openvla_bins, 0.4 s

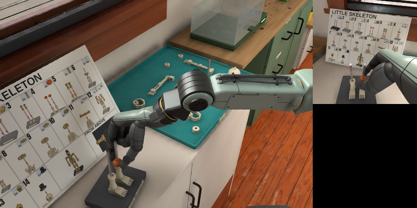R -92 134 777, -31 92 26, -75 -40 52, 8, tips 20 38 149, 21 77 150, 9 53 81, -13 50 72. Camera 694, 0 -78 -63

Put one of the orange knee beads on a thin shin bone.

128 127 127 128 128 128 20 128 124 129 128 133 129 128 128 128 128 128 128
